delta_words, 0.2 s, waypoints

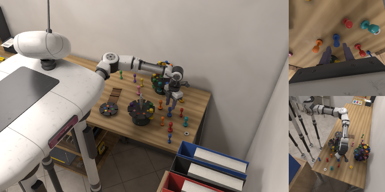R 154 1166 1183, -10 99 -8, 60 0 -80, 38. Base. Camera 1256, 0 68 73, 100 0 0

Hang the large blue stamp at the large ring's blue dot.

R down 23 tipaway 0 close 27 B500500500
